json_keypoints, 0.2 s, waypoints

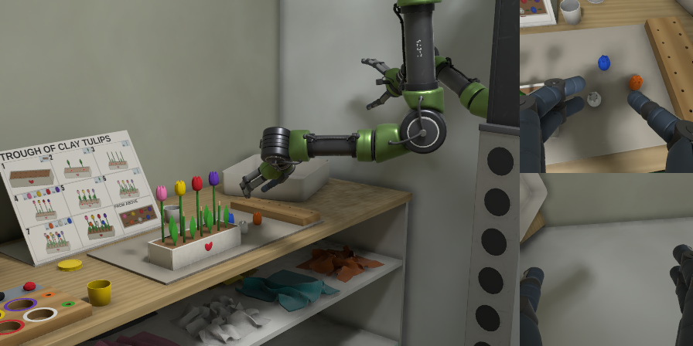R 572 -254 372, 99 -7 -12, 12 0 99, 126, tips 0 -75 146, 12 74 147, -12 74 147. L 477 310 137, 74 -2 -67, -6 -100 -4, 43, tips 0 31 146, 12 -29 146, -12 -30 146. Base. Camera -872 1472 611, 73 -64 -23, -66 -75 0
{"right": {"points": [452.7, -245.2, 386.8, 562.8, -253.2, 299.8, 580.3, -253.8, 444.9], "thumb": [0.0, -74.9, 145.6], "index": [11.5, 73.7, 146.7], "middle": [-11.5, 73.7, 146.7]}, "left": {"points": [388.6, 312.3, 217.8, 475.6, 279.1, 135.9, 479.4, 341.7, 138.6], "thumb": [0.0, 30.5, 145.6], "index": [11.5, -29.2, 146.3], "middle": [-11.5, -29.5, 146.3]}, "base": [0.0, 0.0, 0.000]}

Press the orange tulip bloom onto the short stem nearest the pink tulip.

{"right": {"points": [453.1, -245.0, 386.6, 563.2, -252.9, 299.7, 580.7, -253.6, 444.7], "thumb": [0.0, -74.8, 145.6], "index": [11.5, 73.6, 146.8], "middle": [-11.5, 73.6, 146.8]}, "left": {"points": [424.8, 295.6, 202.5, 494.2, 252.5, 109.1, 506.7, 314.2, 111.2], "thumb": [0.0, 30.8, 145.7], "index": [11.5, -30.2, 146.2], "middle": [-11.5, -29.6, 146.3]}}
